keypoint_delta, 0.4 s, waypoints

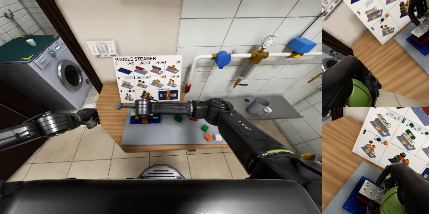R -145 552 353, -26 97 -5, -10 3 99, 22, tips 18 21 108, 17 72 109, 6 44 63, -10 43 56, -22 41 52. L -331 508 264, -2 100 1, -1 1 -100, 0, tips 21 -44 81, 17 -48 125, 6 -43 74, -10 -40 66, -22 -39 60. Base. Head 0 54. Camera 609, 0 81 59, 100 0 0

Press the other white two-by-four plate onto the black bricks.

R471466492562510510561507519t499499499i499502499m500499510r500498506l500498505 L499500500t501500500i499499500m500500500r500500500l500500500
